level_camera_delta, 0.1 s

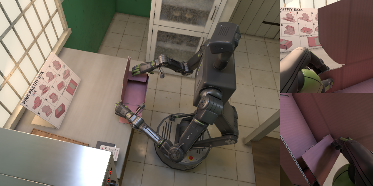R 76 1211 994, -14 94 30, -98 -8 -20, 96, tips 15 -28 113, 21 123 112, 4 125 113, -13 123 111, -29 119 90. L -75 1237 747, -15 66 74, 88 43 -20, 0, tips 15 -39 124, 20 -54 126, 4 -51 125, -12 -47 121, -28 -49 110. Base. Camera 2075, 4 83 56, 100 -4 0

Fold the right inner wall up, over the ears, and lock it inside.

R503502494500514499500t500500500i500497503m500496504r500497503l501497503 L500501500500500500500t496489496i499515494m500501499r500501499l500499500
